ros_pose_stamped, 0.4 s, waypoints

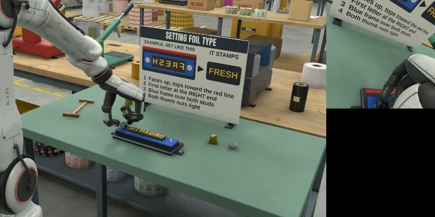R 564 -34 38, -2 0 -100, 75 -66 -2, 12, tips 24 43 155, 25 90 157, 9 62 105, -14 57 94, -31 55 85. Base. Camera -450 -521 553, 88 31 -37, 35 -94 4
pose: {position: {x: 0.5645, y: -0.0338, z: 0.0380}, orientation: {x: -0.911, y: -0.413, z: 0.011, w: 0.004}}
gripper: {position: 0.0117}
thumb: {thumb_x: 0.0242, thumb_y: 0.0432, thumb_z: 0.1547}
index: {index_x: 0.0246, index_y: 0.0904, index_z: 0.1569}
middle: {middle_x: 0.0091, middle_y: 0.0620, middle_z: 0.1049}
ring: {ring_x: -0.0140, ring_y: 0.0570, ring_z: 0.0938}
little: {little_x: -0.0306, little_y: 0.0554, little_z: 0.0849}
base: {forward: 0.0000, left: 0.0000, turn_left: 0.000}

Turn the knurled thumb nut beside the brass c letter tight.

pose: {position: {x: 0.5658, y: -0.0350, z: 0.0402}, orientation: {x: -0.854, y: -0.520, z: 0.002, w: 0.001}}
gripper: {position: 0.0068}
thumb: {thumb_x: 0.0243, thumb_y: 0.0457, thumb_z: 0.1540}
index: {index_x: 0.0252, index_y: 0.0859, index_z: 0.1554}
middle: {middle_x: 0.0090, middle_y: 0.0617, middle_z: 0.1043}
ring: {ring_x: -0.0141, ring_y: 0.0571, ring_z: 0.0933}
little: {little_x: -0.0303, little_y: 0.0547, little_z: 0.0840}
base: {forward: -0.0002, left: 0.0001, turn_left: 0.000}
